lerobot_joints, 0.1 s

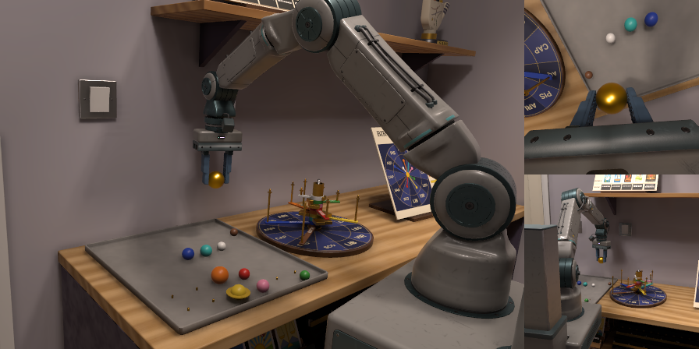R joints -12 41 -21 80 16 62 12, 655 -10 163, 0 1 -100, 40 92 1, 42. Torso joints 507. Base. Camera -127 722 423, 64 -74 -22, -75 -66 6
{"j1.pos": -11.7, "j2.pos": 41.2, "j3.pos": -20.6, "j4.pos": 79.8, "j5.pos": 15.8, "j6.pos": 61.8, "j7.pos": 11.6, "grip.pos": 38, "t1.pos": 507.0, "forward.pos": 0.0, "left.pos": 0.0, "turn_left.pos": 0.0}

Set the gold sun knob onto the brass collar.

{"j1.pos": -5.8, "j2.pos": 37.7, "j3.pos": -14.8, "j4.pos": 82.9, "j5.pos": 10.7, "j6.pos": 61.0, "j7.pos": -13.9, "grip.pos": 29, "t1.pos": 507.0, "forward.pos": 0.0, "left.pos": 0.0, "turn_left.pos": 0.0}
